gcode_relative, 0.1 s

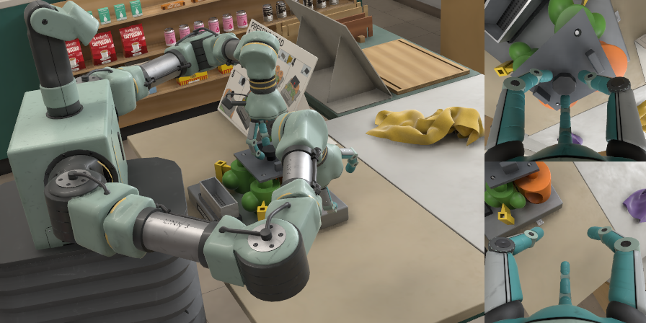R 500 -66 210, 32 55 -77, 74 -65 -16, 77, tips 0 -46 147, 41 24 147, -40 23 147. L 428 215 159, 0 0 -100, -12 99 0, 47, tips 0 32 146, 27 -15 146, -27 -15 146. Base. Camera 231 -1276 950, 8 88 -48, 98 -15 -12

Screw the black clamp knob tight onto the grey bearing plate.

T1 G91 G1 X0.0 Y0.0 Z0.0 A0.0 B0.0 C0.0 S77.3
T2 G91 G1 X0.0 Y0.0 Z0.0 A0.0 B0.0 C6.3 S46.7
